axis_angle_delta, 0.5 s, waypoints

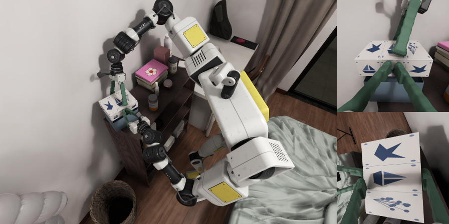R 587 -270 1208, 16 42 -89, 51 -81 -29, 124. L 554 -185 1193, 46 -86 -19, -88 -43 -18, 7. Camera 480 493 2090, -14 -57 -81, -98 22 2

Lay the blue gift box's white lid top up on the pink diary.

right position: -0.2 0.6 1.7; rotation: 0.62 0.29 0.73 1.0
left position: 0.2 -0.4 1.6; rotation: 0.81 0.57 -0.09 0.3; gripper: 0.8
